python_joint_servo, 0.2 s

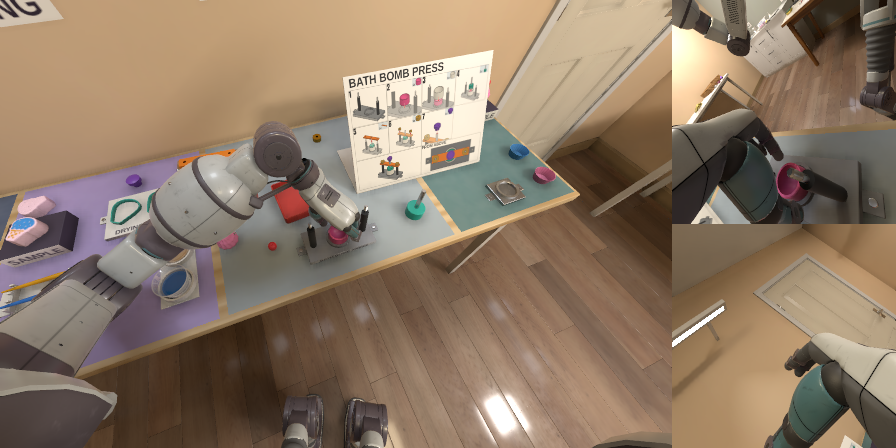R joints 39 51 45 133 73 -62 91, 528 -435 654, 63 78 5, 76 -62 20, 119, tips 21 -14 152, 30 130 154, 6 130 155. L joints 55 36 -42 123 77 -84 -57, 502 23 56, 18 -9 -98, 42 91 -1, 45, tips 22 -13 153, 21 -102 155, 9 -55 87. Torso joints 467. Base. Head 4 59. Camera 191 5 592, 52 4 -85, 8 -100 0
right.servo_j([0.689, 0.892, 0.779, 2.326, 1.269, -1.081, 1.592])
right.gripper.move(0.119)
right.move_thumb(0.021, -0.014, 0.152)
right.move_index(0.030, 0.130, 0.154)
right.move_middle(0.006, 0.130, 0.155)
left.servo_j([0.954, 0.630, -0.735, 2.146, 1.338, -1.464, -0.991])
left.gripper.move(0.045)
left.move_thumb(0.022, -0.013, 0.153)
left.move_index(0.021, -0.102, 0.155)
left.move_middle(0.009, -0.055, 0.087)
torso.move(0.467)
base.move(0.000, 0.000, 0.000)
head.move(0.078, 1.024)

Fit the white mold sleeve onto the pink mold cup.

left.servo_j([0.999, 0.626, -0.716, 2.172, 1.378, -1.501, -0.937])
left.move_thumb(0.021, -0.012, 0.153)
left.move_middle(0.009, -0.054, 0.092)
